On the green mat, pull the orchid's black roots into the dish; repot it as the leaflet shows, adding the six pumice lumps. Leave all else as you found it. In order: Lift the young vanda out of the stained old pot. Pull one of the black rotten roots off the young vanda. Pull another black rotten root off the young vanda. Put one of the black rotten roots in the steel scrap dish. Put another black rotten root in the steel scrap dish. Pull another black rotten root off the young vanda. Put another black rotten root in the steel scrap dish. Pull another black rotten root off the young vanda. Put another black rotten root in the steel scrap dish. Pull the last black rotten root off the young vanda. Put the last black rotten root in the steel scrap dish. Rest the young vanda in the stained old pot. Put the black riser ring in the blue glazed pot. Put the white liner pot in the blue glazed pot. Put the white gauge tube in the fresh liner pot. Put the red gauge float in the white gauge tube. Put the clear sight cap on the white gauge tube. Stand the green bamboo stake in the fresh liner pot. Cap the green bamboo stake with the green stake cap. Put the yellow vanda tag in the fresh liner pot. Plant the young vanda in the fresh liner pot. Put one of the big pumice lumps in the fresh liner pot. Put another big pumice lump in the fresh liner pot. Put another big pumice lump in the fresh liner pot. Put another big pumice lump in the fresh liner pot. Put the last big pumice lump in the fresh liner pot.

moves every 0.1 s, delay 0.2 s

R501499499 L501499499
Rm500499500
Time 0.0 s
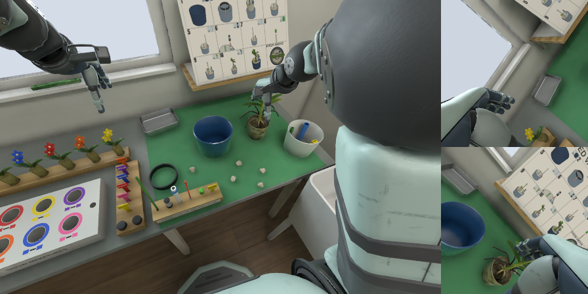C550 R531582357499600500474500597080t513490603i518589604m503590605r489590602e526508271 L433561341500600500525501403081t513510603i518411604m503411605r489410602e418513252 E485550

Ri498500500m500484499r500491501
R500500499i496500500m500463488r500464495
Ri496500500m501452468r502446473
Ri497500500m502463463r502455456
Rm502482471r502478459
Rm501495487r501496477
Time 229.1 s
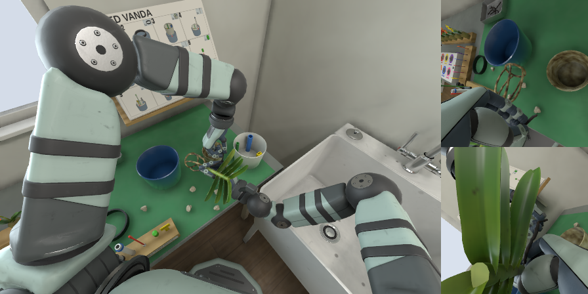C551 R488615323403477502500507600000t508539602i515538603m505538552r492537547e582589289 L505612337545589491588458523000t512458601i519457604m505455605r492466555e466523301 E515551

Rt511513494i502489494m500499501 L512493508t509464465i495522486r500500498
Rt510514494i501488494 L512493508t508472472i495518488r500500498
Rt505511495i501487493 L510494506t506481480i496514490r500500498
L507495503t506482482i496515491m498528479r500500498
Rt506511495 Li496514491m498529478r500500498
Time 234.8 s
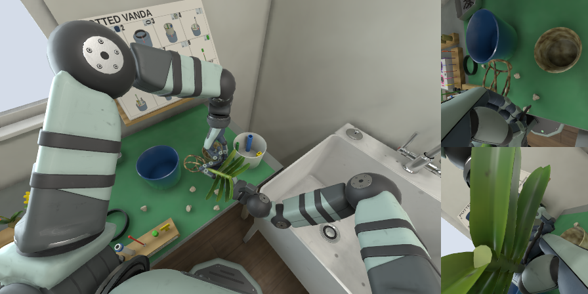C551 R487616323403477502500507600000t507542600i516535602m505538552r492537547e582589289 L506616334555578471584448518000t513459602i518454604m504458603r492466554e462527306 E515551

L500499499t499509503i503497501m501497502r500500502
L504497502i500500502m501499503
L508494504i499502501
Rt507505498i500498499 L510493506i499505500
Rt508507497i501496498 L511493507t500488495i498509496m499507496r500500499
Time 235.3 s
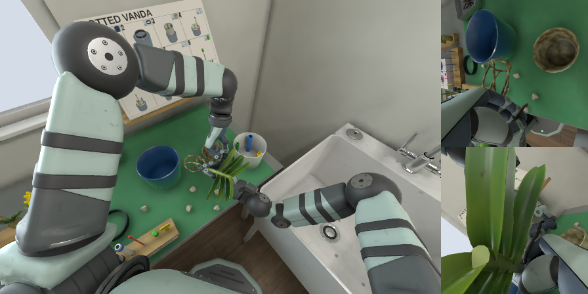C551 R488615323403477502500507600000t507542600i516535602m505538552r492537547e582589289 L508615335554579470584449518000t514464603i521451606m506457606r492466555e464527306 E515551

Rt508509496i501494497 L512492507t505467480i495520490m498517488r500500498
R495501495t508511495i501491495 L511493506t509456462i493530482m497525480r500500497
L507495504i493529482m497524480
Lt507472471i493527483m498519485r500500498
Rt506508497i501491495 Lt505485486i496516490m499506497r500500498
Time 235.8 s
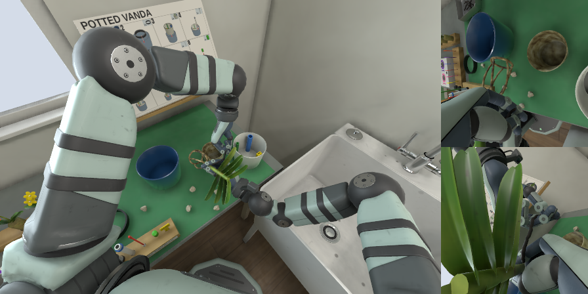C551 R488616323403478502500506600000t508543599i516535601m505538552r492537547e582588289 L512612338555578471584448519000t514440590i518462601m504473594r492466553e468528305 E515551

Lt505488489i497513492m500502500r500500498
R500499499500500500500 Lt506487488m499503499r500500498
L498500504t506485485m499505496r500500498
L495500511i496514491r500500498
Ri501492496 L493501515r500499498
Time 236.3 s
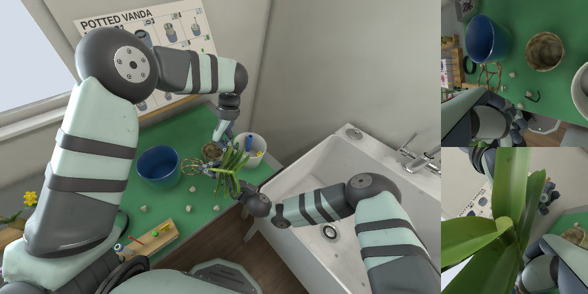C551 R487616323403477502500507600000t508543600i516534601m505538552r492537547e582589289 L512612339555578471584449518000t513439590i518464600m504474594r492466550e469529306 E515551

L493501515t505488490i498512493m499503498r500499498
L493501515t503492495i499509495m499501500r500499498
L493501515t501497500i500506497m499498503r500499498
Rt506509496 L493500515t500501503i501504498m499496504r500499498
Rt506508497i501493496 L493500514t500506506i504502499m500493505r500499498
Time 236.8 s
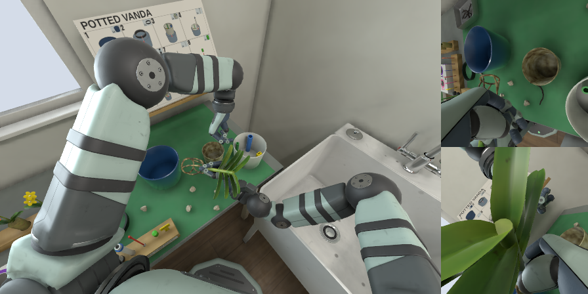C551 R487616323403477502500507600000t508543600i516534601m505538552r492537547e582589289 L509613348554578470584449518000t512440592i517463601m503474595r492465547e472533307 E515551

Rt506503499i500497498 L496500509t498511509i505499500m499491506r500499498
Lt495519511i503496502m499490506
L499500499i503496502r500499501
Lt498514505m499495503r500501504
Lr500502506
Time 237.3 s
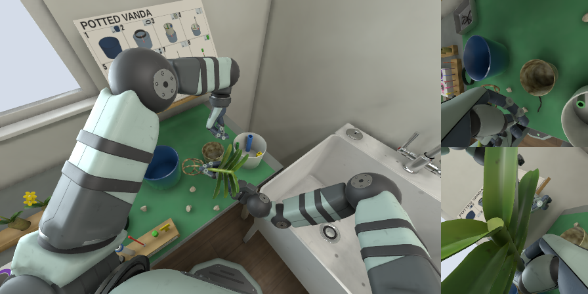C551 R487616323403477502500507600000t507543600i516534601m505538552r492537547e582589289 L507613353554578470584449518000t512452602i522460602m503464602r492464545e474535308 E515551

Ri500497499 Lm500496502r500502507
Lr500501506
L500499498
Lt497507502m500497501
Lr500500501
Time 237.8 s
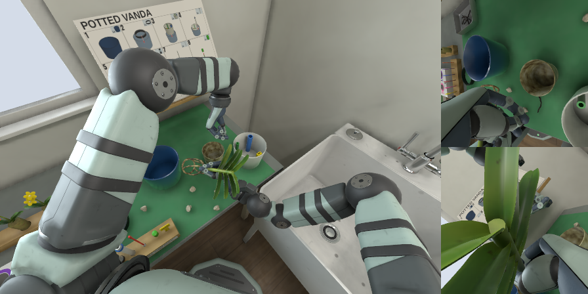C551 R487616323403477502500507600000t507543600i516534601m505538552r492537547e582589289 L507613353554578470584449518000t513454603i522459603m504464603r492466553e474535308 E515551

Li500499500
Li500499500
Lt497506502i500500501
Li500501500
Li500501500
Lt497507502i500500499
Li500499500m500497501
Lr500500501
Lt497506501
Li500501500
hold
Lt497503502m500499501r500500499
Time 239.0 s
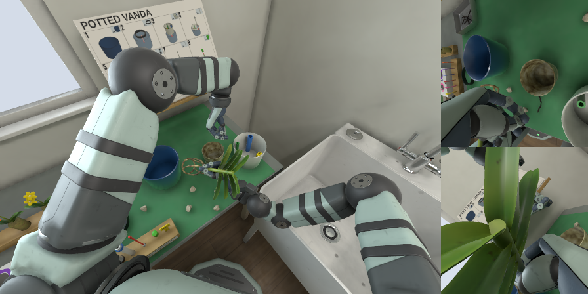C551 R487616323403477502500507600000t507543600i516534601m505538552r492537547e582589289 L507613353554579470584449518000t514455603i522459603m504463602r492466555e474535308 E515551

R501498500499501499500 L499500499501502500500t497504502m500498501r500500498
R505494501496503495500 L498502501504506500500t496510503i501496500m500493501r500500499
R509489503492504492500 L497503503506510501500t496518504i502490501m500486502r500500501
R511486504490506490500 L496504504508514501500t496522503i501486500m499482502
R513485505489507488500 L495505505509516501500
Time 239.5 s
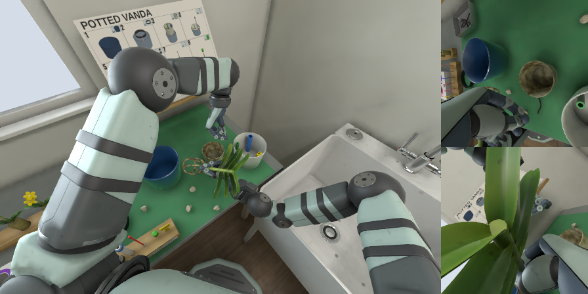C551 R489614324402482505503511599000t507543600i516534601m505538552r492537547e585582289 L506614354552580470585448511000t514455603i523458603m504462601r492466554e475534307 E515551

R513484505488506488500t507506498i501495497 L494505504509516501500i499493500m501492501
R515484506488506488500t507508497i501493496 L495505504509515501500t500505500i499497501
R517484508488507488500t508509496i502492495 L495505505509515501500t501503499m502499501
R520484510489508488500t507509496 L494505505509516501500i498499501m501499501
R523485512489507488500 L495505505509516501500t502501499
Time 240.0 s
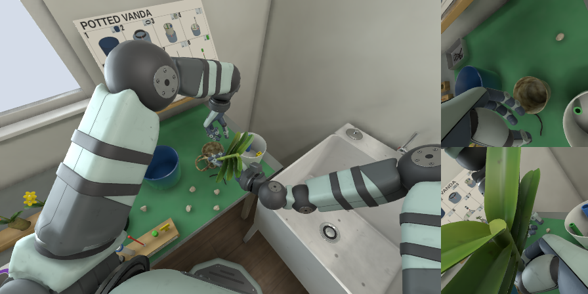C551 R496607328402505518519530593000t508543600i516534601m505538552r492537547e589551283 L504617357542586470584451477019t510477606i523444604m504445604r492466555e476531305 E515551

R526485513488507488500 L495505504509515501500
R528484516488508487500i501493497 L495505504509515501500
R529484517488508488500 L495505505510516501500i499500500
R529485516489507489500t507509496 L495505505510516501500i499500501m500499501
R529486516489506490500i502492495 L495505504509516501500
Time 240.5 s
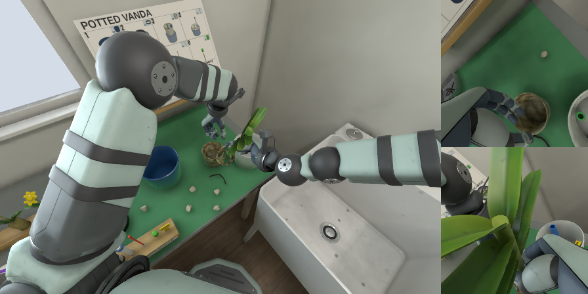C551 R510599336409531527539543582000t508543600i516534601m505538552r492537547e584525269 L501621360531591474573459445021t512478605i521444605m505444605r492466555e476527302 E515551

R529486516490506490500 L495505504509515502500
R528487515491506490500 L495506505509515501500
R524488513492505491500 L495506505509516501500
R517491510493504494500i501493497 L494505504509516501500
R508496504 L494505504509516501500
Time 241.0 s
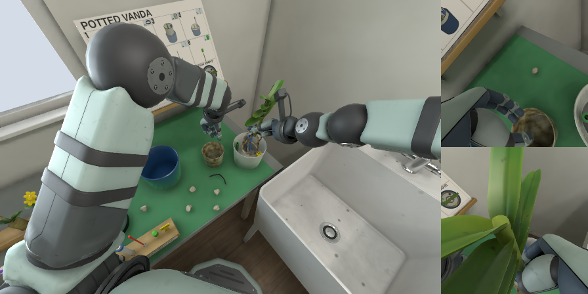C551 R526593345420553529556548567000t508543600i516533601m505538552r492537547e580517262 L498624364522596482553473420022t512478605i520443606m505443606r492466555e475525300 E515551

R502499500 L494505504509515501500
R500499499500500499500i501492495 L495506504509515501500
L495505504509516501500
Rt506510496 L494506504509516501500
L495509504508514501500
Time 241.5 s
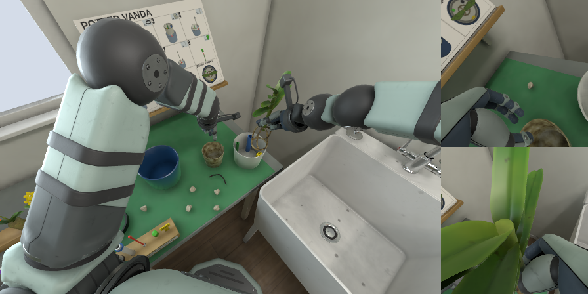C551 R530591347423557528560549564000t508543600i516534601m505538552r492537547e579516262 L496627367516598494527489404022t512478605i520444606m505443606r492466555e473525301 E515551

Ri501493496 L497517502505509501500
L498519501503505500500
L499511500
hold
hold
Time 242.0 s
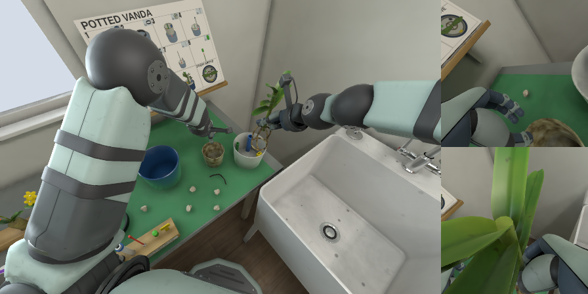C551 R530591347423557528560549564000t508543600i516533601m505538552r492537547e579516262 L494635369514599501508500400022t512478605i520444606m505443606r492466555e472529305 E515551

hold
hold
L501508501
L502517502
L501519501
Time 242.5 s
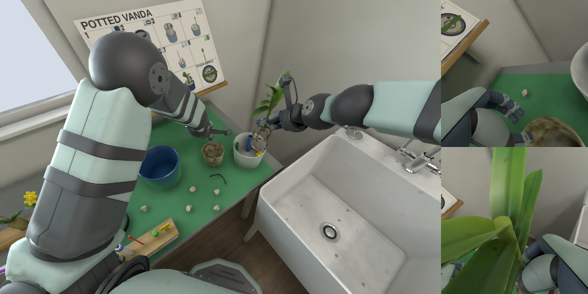C551 R530591347423557528560549564000t508543600i516533601m505538552r492537547e579516262 L494635369514599501509500400022t512478605i520444606m505443606r492466555e473530306 E515551

L500516500
L500509499
hold
hold
Ri501493496
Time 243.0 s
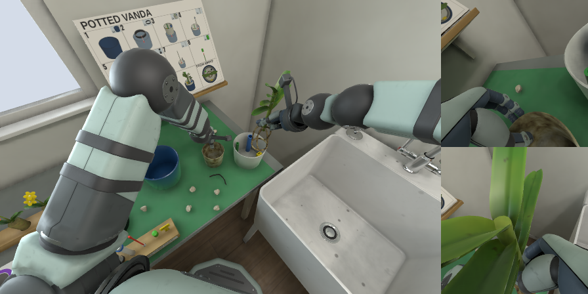C551 R530591347423557528560549564000t508543600i516533601m505538552r492537547e579516261 L494643370515599501509500400022t512478605i520444606m505443606r492466555e474535308 E515551

L499500499t501496500i500503500m500503500
Lt501493500i500506500m500506500
hold
Rt506510495 L500499499t500494500i500506500m500506500
Lt500494500i500506500m500506500
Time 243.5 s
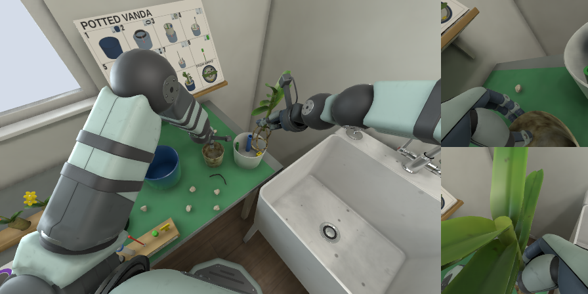C551 R530591347423557528560549564000t508543600i516533601m505538552r492537547e579516261 L494644370514599501509500400014t513474605i520447606m505447606r492466555e474536309 E515551

Lt500494500i500506500m500506500
Lt500494499i500507499m500506499
Lt500497499i499503499m500502499
Lt500493497i499504498m500503498
Lt501489496i498504498m500504498r500500497
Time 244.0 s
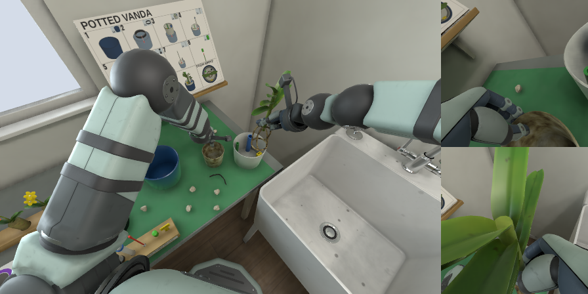C551 R530591347423557528560549564000t508543600i516534601m505538552r492537547e579516262 L494643370515599501509500400000t513467605i521455606m505455606r492466555e474536309 E515551

L499499500t501487495i499505498m500505497
L496497503
L492496507r500500498
L489497511t501489496m499505498r500500498
L488498513r500500498
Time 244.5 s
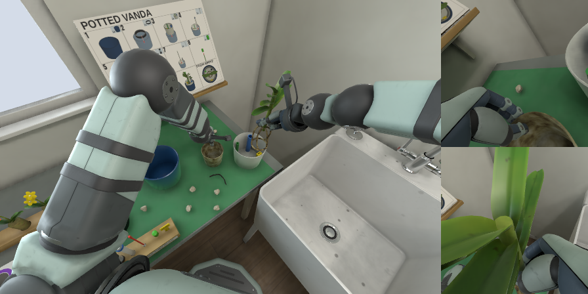C551 R530591347423557528560549564000t508543600i516534601m505538552r492537547e579516262 L493643371514599501509500400000t513465604i520455605m506455605r492466552e473535309 E515551

L488499514
L488499513r500500498
L490501511
L492502508
L495501504r500499498
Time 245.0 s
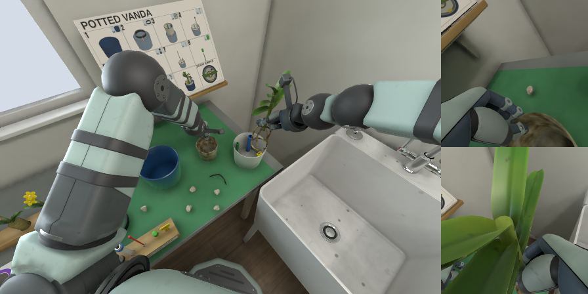C551 R530591347423557528560549564000t508543600i516534601m505538552r492537547e579516261 L487643379514599501509500400000t513465604i520455605m505455605r492466550e468538312 E515551

Rt506510495
L500499499
hold
Ri501494497 Lt501492497m500504498r500499499
Lt500497499i500501499m500501499r500499500
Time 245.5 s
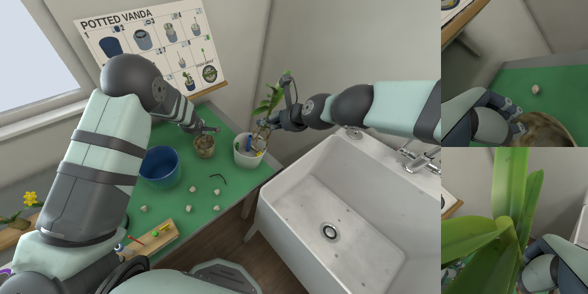C551 R530591347423557528560549564000t508543600i516534601m505538552r492537547e579516261 L485643381514599501509500400000t513465604i520455605m505455605r492465547e467539313 E515551

Lt500501500i500499500m500499500r500500501
Ri501493496 Lr500501501
Lt500501500i500499500m500499500
Lt500501500i500499500m500499500
Lt500503500i500497500m500497500
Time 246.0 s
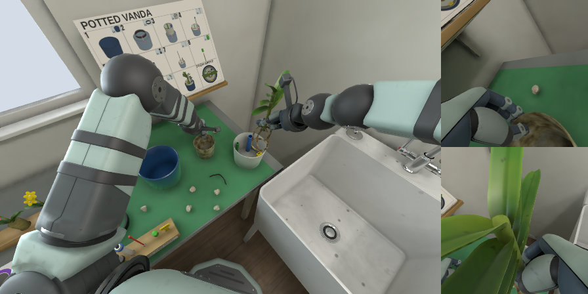C551 R530591347423557528560549564000t508543599i516534601m505538552r492537547e579516261 L485643381514599501509500400001t513467605i521454605m505454605r492465548e467539313 E515551

Lt500507500i500494500m500494500r500501502
Lt500509500i500492500m500492500r500501504
Lr500501505
Li499496500r500501505
Lr500500504
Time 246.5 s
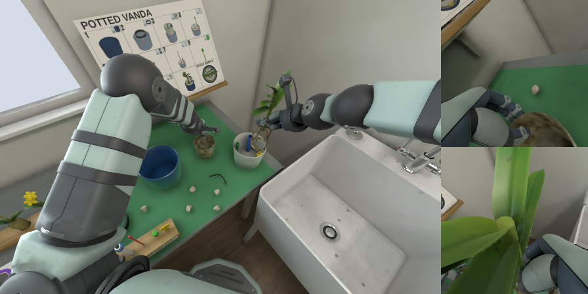C551 R530591347423557528560549564000t508543599i516534601m505538552r492537547e579516261 L485643381514599501509500400014t513474605i521447605m505447605r492466550e467539313 E515551

L500497499
L498486501
L496473502
L496462498
Ri501494497 L497456491
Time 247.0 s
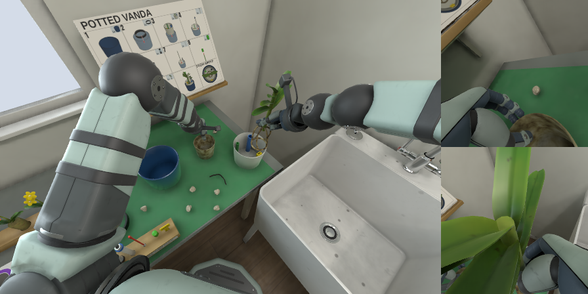C551 R530591347423557528560549564000t508543599i516534601m505538552r492537547e579516261 L485639381514599502509500400019t513477604i520445605m505445605r492466555e466535311 E515551

L499455484e499469475
L502457478
Ri501493496 L505459474
L506466476
L503495492
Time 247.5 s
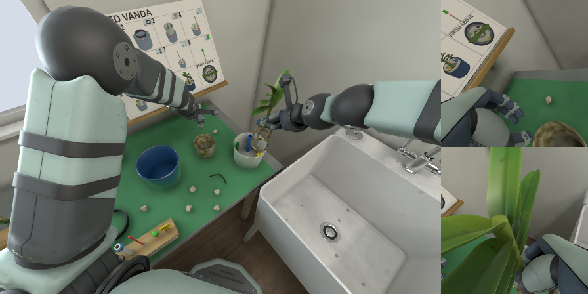C551 R530591347423557528559549564000t508543599i516534601m505538552r492537547e579516261 L484616374514599502509501400019t513477604i520445605m505445605r492466555e465517296 E515551

L501525510
Ri501494497 L499540520
L499542522
L498534517
L498524511
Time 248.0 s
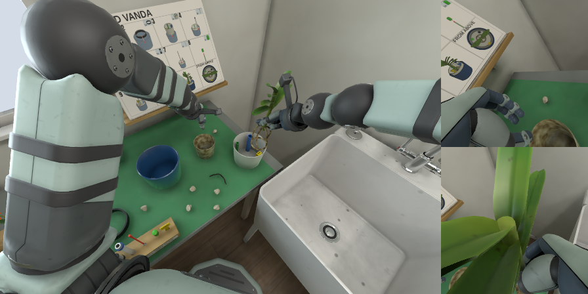C551 R530591348423557528560549564000t508543599i516534601m505538552r492537547e579516262 L486623376514599501509500400019t513477604i520445605m505445605r492466555e467525303 E515551

L499512505
hold
hold
hold
R500500499
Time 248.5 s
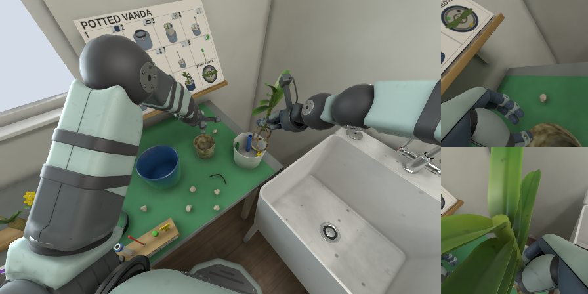C551 R530591347423557528560549564000t508543599i516534601m505538552r492537547e579516262 L485632381514599501509500400019t513477604i520445605m505445605r492466555e467531308 E515551

Lt500504501i500495502m500503498
Lt499514502i498484503m499513488
Lt500525501i496473501m499519472
Lt500529498i494473497m499514467
Lt501522497i495481496m501506470
hold
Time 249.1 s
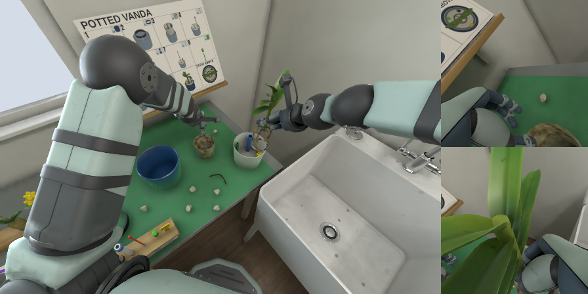C551 R530591347423557528560549564000t508543599i516534601m505538552r492537547e579516261 L485632381514599501509500400038t512493607i517424608m504461586r492466555e467531308 E515551

Li498496498m501501492
Rt505510495i502493497 Lm500500497
Rt504510494i503493497 L501499496500501500500t500499500i499506501m500500499
Rt505510495i502492496 L506499484500505502500t500495501i500509499
Rt505510495 L512499470500510503500t500492500i500512495
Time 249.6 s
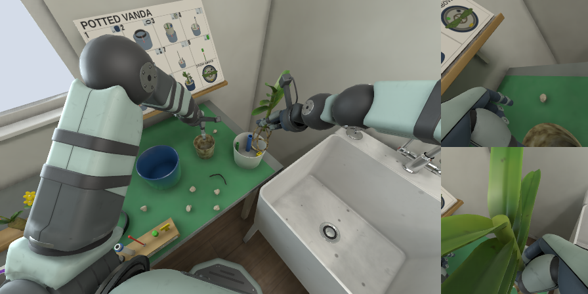C551 R530591347423557528560549564000t507543599i516534602m505538552r492537547e579516261 L485632380514599501509500400060t513510603i513412604m505463563r492466555e467531308 E515551

Rt507510496i502492495 L517501458501514504500t500491496i500511490
L520505452501516505500t500489490i500510488
L520513452500516505500t500489488i501509492
Ri501494497 L519521455500515505500t500489490i501510496
Rt506511495 L518527458500514505500t500490494i501510499e517511502
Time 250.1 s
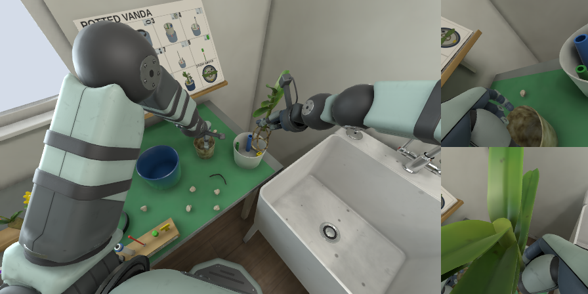C551 R530591347423557528559549564000t508543599i516533601m505538552r492537547e579516262 L493634361507600500486501401037t513497599i513430594m505463563r492466555e474525301 E515551

L516530462500512504500t501490497i501510500e512516508
Ri501493496 L510531474500508502500t501491499i501505500e507522514
L505529486500505501500t501493500i500501500e498524519
L502517495t500494499i501507497m500500499r500500499e494517515
L499505499t499505500i500502500m500501500r500500501
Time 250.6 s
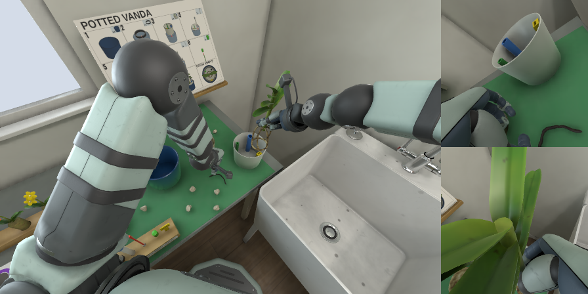C551 R530591347423557528559549564000t508543599i516534601m505538552r492537547e579516262 L501650342500600499465499406016t514482591i514442592m505463563r492466555e479534306 E515551

L499500499t500503500m500501500
Lt501500500m500500501r500500501
L500501499t501496500
L501510501501500500500t500495500m500499500
L502520502t500490497i502510496m500500498r500500498
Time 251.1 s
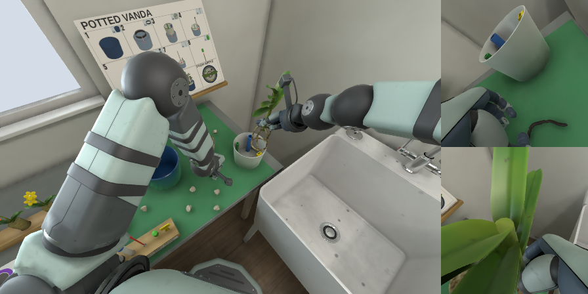C551 R530591347423557528560549564000t508543599i516533601m505538552r492537547e579516262 L501653342500600499464499407014t514481591i514444592m505464563r492466556e478536307 E515551

L502521501t500499500i500500499m500500499r500500499
L500515500t500501500i500498500
L499508499t500503501m500500501r500500501
hold
hold
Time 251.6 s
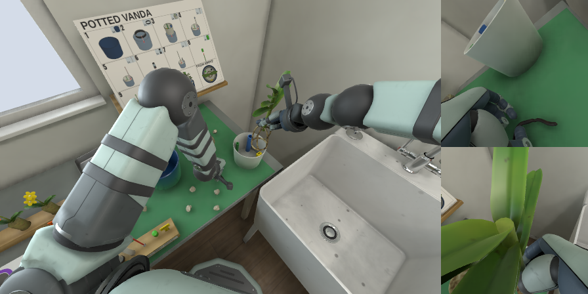C551 R530591347423557528560549564000t508543599i516533601m505538552r492537547e579516261 L502662342500600500464500407009t514476590i515445591m505464562r492466555e480544311 E515551

hold
Li499500501
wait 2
L499500500
Li499499501
hold
Li499498501
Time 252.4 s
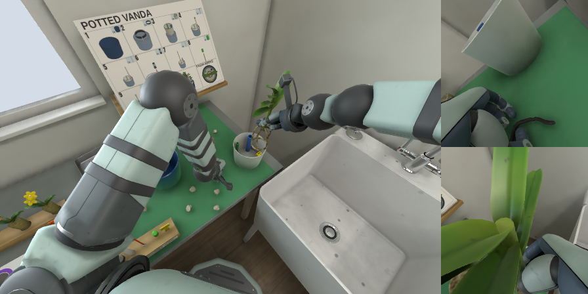C551 R530591347423557528559549564000t508543599i516533601m505538552r492537547e579516262 L502662343500600500464500407010t514477590i515445591m505464562r492466556e480544311 E515551

hold
Lt500497500i500503501
L499501499t500495500i500504500
L499502499i500505500
Li500505500
hold
Lt500499500i500504501
Lt500499500i500504500
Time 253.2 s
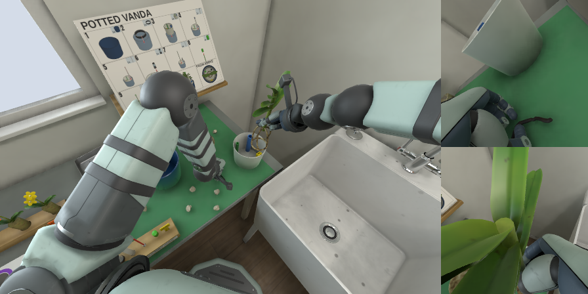C551 R530591347423557528559549564000t508543599i516533601m505538552r492537547e579516262 L502662343500600501464501407003t514472590i515450591m505464562r492466556e480544311 E515551

Lt500498500i500504500
Lt500497500i500505500
Lt500496500
Lt500496500i500504500
Lt500496500i500504500
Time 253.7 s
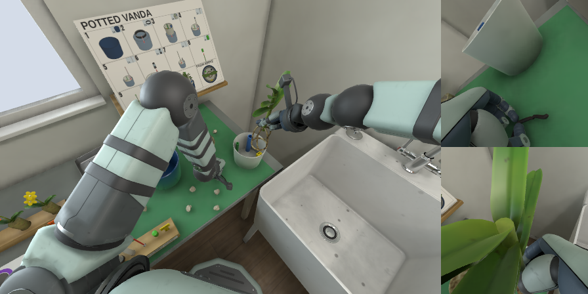C551 R530591347423557528560549564000t508543599i516533601m505538552r492537547e579516262 L502662343500600501464501407000t514469590i516454591m505464562r492466556e480544311 E515551

Lt500500499i500501500
Lt501498498i501503498m500500499r500500498
Lm500500497
Lt501496498i501504498r500500497
Lm500500497
